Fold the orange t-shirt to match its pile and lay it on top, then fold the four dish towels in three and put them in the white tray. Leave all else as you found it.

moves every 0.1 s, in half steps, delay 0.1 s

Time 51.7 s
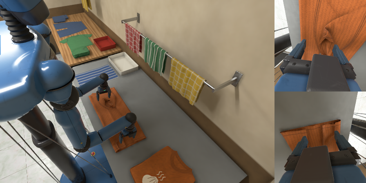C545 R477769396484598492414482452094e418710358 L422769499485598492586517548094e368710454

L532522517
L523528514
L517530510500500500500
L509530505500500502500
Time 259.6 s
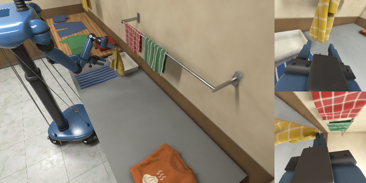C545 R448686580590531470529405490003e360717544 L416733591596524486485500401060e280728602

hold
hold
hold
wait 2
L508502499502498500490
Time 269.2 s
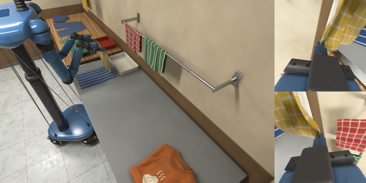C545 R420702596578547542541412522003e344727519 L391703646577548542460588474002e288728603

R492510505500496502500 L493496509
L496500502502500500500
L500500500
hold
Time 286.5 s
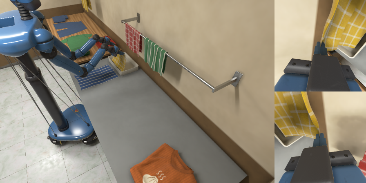C545 R464729623572556541549417527003e371727545 L434729675572556541451583473002e326730621

R517516510 L517518510
R513516509 L513516509
R507510505 L507510505
hold
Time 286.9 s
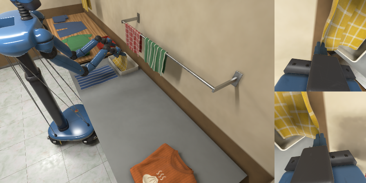C545 R467732625572556541549417527003e373726546 L437732677572556541451583473002e327729622

hold
hold
hold
hold
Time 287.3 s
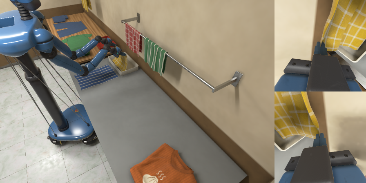C545 R467732625572556541549417527003e373726546 L437732677572556541451583473002e327729622

hold
hold
R500500498
hold
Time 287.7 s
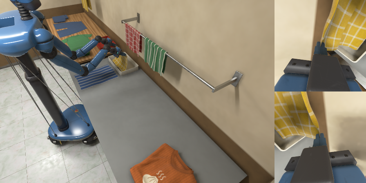C545 R467732625572556541549417527003e373726546 L437732677572556541451583473002e327729622

hold
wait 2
R494490497 L494490497
R485482491 L487480491
R481476490 L483476488
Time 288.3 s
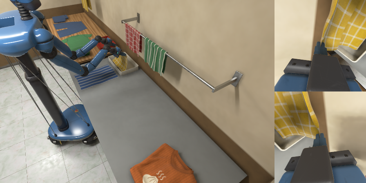C545 R466731624572556541549417527003e372726545 L437731677572556541451583473002e327729621

R481476488 L481474488500500502500
R479476486 L479474488
R479476486 L479476486
R477476486 L476478484
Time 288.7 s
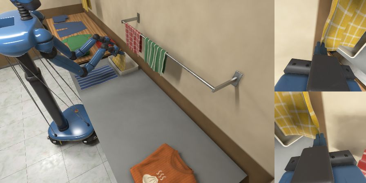C545 R461725621572556541549417527003e370728544 L432725674572556541451583473002e325730620

R476480484 L476478484
R474482484 L474482484
R474484484 L474484484
R476486484 L476486484
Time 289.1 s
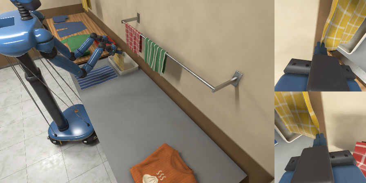C545 R456721618572556541549417527003e368730543 L426721670572556541451583473002e323732619

R477488486 L477488486
R479490486 L479490488
R479492488 L479492488
R481496488 L481494488
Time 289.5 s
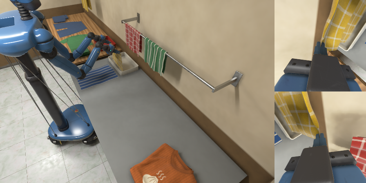C545 R451719615572556541549417527003e365731541 L421719667572556541451583473002e320734617

R485496489 L485496489
R491498495 L491498495
R498500498
hold
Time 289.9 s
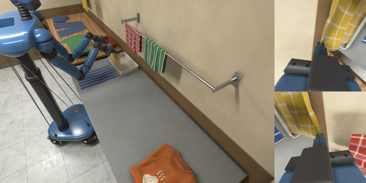C545 R448718613572556541549417527003e364732540 L419718666572556541451583473002e319734616

hold
hold
hold
hold
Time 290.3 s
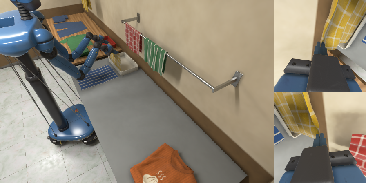C545 R448718613572556541549417527003e364732540 L419718666572556541451583473002e319734617

hold
hold
hold
hold
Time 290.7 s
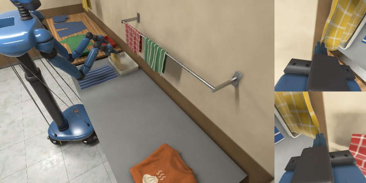C545 R448718613572556541549417527003e364732540 L419718666572556541451583473002e319734617

hold
hold
hold
hold
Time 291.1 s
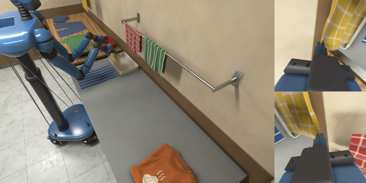C545 R448718613572556541549417527003e364732540 L419718666572556541451583473002e319734617

hold
hold
hold
hold
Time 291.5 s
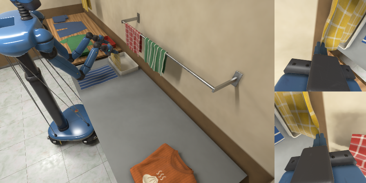C545 R448718613572556541549417527003e364732540 L419718666572556541451583473002e319734617

R500500500 L500500500
R506506503 L506508503
R513512507 L513514507
R517514510 L517514510
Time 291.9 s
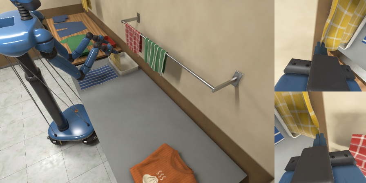C545 R449719614572556541549417527003e365732540 L420719666572556541451583473002e319734617

R521512514 L521514514
R526510516 L524512516
R528508517 L528508517
R528510519 L530510517
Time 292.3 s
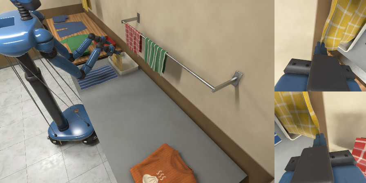C545 R454722617572556541549417527003e367730542 L425722670572556541451583473002e322733618

R530512519 L532510519500500498500
R532514519 L530514519
R530514517 L528514517
R526516516 L526516516
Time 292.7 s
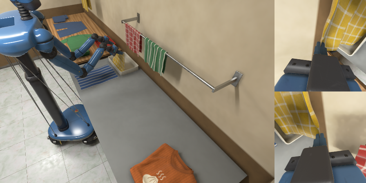C545 R461725622572556541549417527003e371727545 L432725674572556541451583473002e326730621

R521518514 L523518514
R517518512 L519520510
R515518509 L513518509
R508510503 L507510505
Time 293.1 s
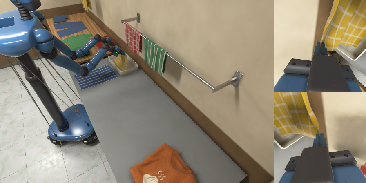C545 R466729625572556541549417527003e373725546 L437730677572556541451583473002e328729622

hold
hold
R498498500
hold
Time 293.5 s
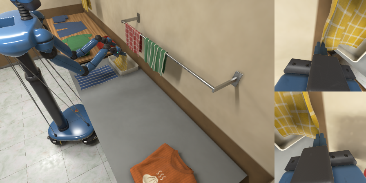C545 R467730625572556541549417527003e373725546 L437730677572556541452583473002e328729622

hold
R500500500
hold
hold
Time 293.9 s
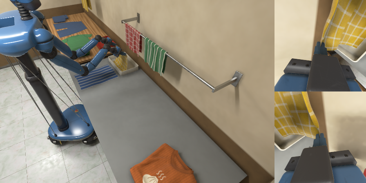C545 R467730625572556541549417527003e373725546 L438731677572556541451583473002e328729622

hold
hold
hold
hold
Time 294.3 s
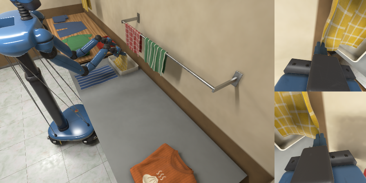C545 R467730625572556541549417527003e373725546 L437730677572556541452583473002e328729622

hold
hold
R506508503 L506508503
R513518509 L513516509
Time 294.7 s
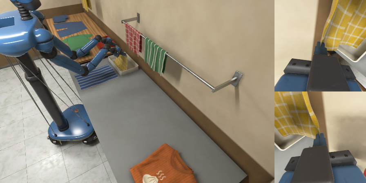C545 R467731625572556541549417527003e374725546 L438731677572556541452583473002e328728622

R517524510 L517522512498500500500
R519528512 L519528512
R519532512 L519534512
R521534512 L521534512
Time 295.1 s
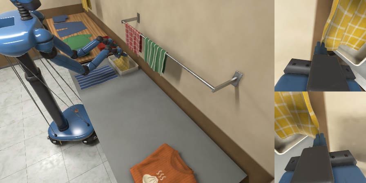C545 R471737628572556541549417527003e376723548 L442737680572556540451583472002e331727623

R521536512 L521534512
R521538512 L519538514
R521538512 L519540514
R519538512 L519538512
